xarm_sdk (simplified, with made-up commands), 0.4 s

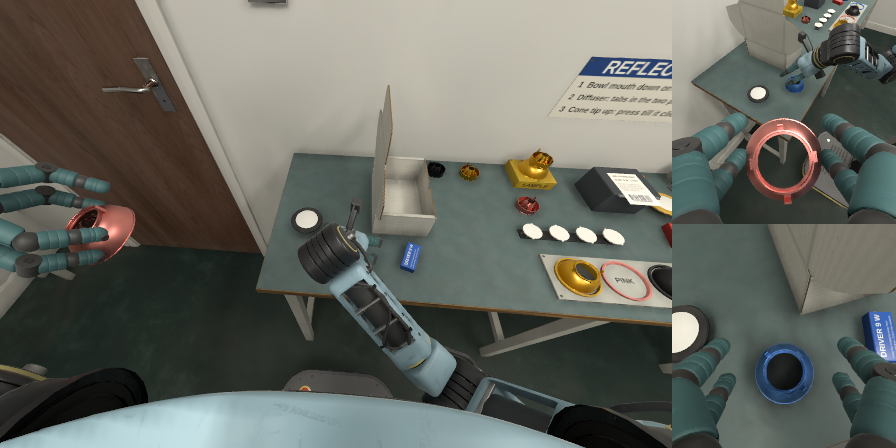R 423 -13 875, 58 -19 -79, -30 -95 0, 93, tips 19 -55 131, 19 55 131, -19 55 131, -19 -55 131. L 284 315 1119, 40 -68 -62, -86 -51 0, 64, tips 19 40 131, 19 -40 131, -19 -42 131, -19 42 131. Base. Camera 124 7 1363, 58 4 -82, 7 -100 0
right.set_servo_cartesian([423.4, -13.2, 875.2, 179.7, -37.9, -17.2])
right.set_gripper_position(711)
right.move_thumb(18.6, -54.8, 131.1)
right.move_index(18.6, 54.8, 131.5)
right.move_middle(-18.6, 54.6, 131.4)
right.move_ring(-18.6, -54.8, 131.3)
left.set_servo_cartesian([283.5, 314.9, 1119.2, 179.6, -51.7, -59.1])
left.set_gripper_position(488)
left.move_thumb(18.6, 40.3, 130.9)
left.move_index(18.6, -40.0, 131.5)
left.move_middle(-18.6, -42.1, 130.8)
left.move_ring(-18.6, 41.8, 131.0)
base.move(0.0, 0.0, 0.0)

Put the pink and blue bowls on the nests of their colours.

right.set_servo_cartesian([432.2, -17.1, 847.6, 179.5, -37.8, -18.8])
right.set_gripper_position(702)
right.move_thumb(18.6, -52.9, 131.1)
right.move_index(18.6, 53.0, 131.4)
right.move_middle(-18.6, 52.8, 131.4)
right.move_ring(-18.6, -52.9, 131.2)
left.set_servo_cartesian([283.5, 314.9, 1119.3, 179.6, -51.7, -59.1])
left.set_gripper_position(490)
left.move_thumb(18.6, 40.6, 131.1)
left.move_index(18.6, -40.3, 131.5)
left.move_middle(-18.6, -17.1, 127.8)
left.move_ring(-18.6, 16.8, 128.0)
base.move(0.0, -0.2, 0.0)
